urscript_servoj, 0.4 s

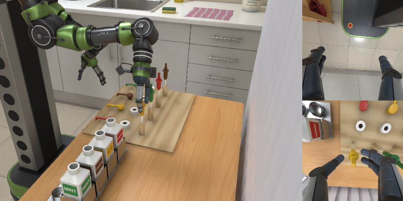R joints -6 18 82 -40 -95 -100, 586 -239 899, 0 0 -100, -18 98 0, 40, tips 0 -29 146, 12 27 146, -12 28 147. L joints 1 -33 96 0 -103 -1, 122 222 696, 0 0 -100, -100 0 0, 126, tips 0 75 145, 12 -74 147, -12 -74 147. Torso joints 702. Base. Camera 871 -1015 1394, -27 82 -50, 95 31 1
servoj([-0.1052, 0.3140, 1.4351, -0.7033, -1.6601, -1.7431]) # right
rq_move(174) # right
set_thumb([0.000, -0.029, 0.146]) # right
set_index([0.012, 0.027, 0.146]) # right
set_middle([-0.012, 0.028, 0.147]) # right
servoj([0.0101, -0.5824, 1.6760, -0.0068, -1.7926, -0.0094]) # left
rq_move(0) # left
set_thumb([0.000, 0.075, 0.145]) # left
set_index([0.012, -0.074, 0.147]) # left
set_middle([-0.012, -0.074, 0.147]) # left
set_torso([0.702])
set_base([0.000, 0.000, 0.0000])

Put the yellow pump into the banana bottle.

servoj([-0.1054, 0.3135, 1.4334, -0.7033, -1.6586, -1.7415]) # right
rq_move(228) # right
set_thumb([0.000, -0.015, 0.146]) # right
set_index([0.012, 0.014, 0.146]) # right
set_middle([-0.012, 0.015, 0.147]) # right
set_base([0.000, 0.000, 0.0001])
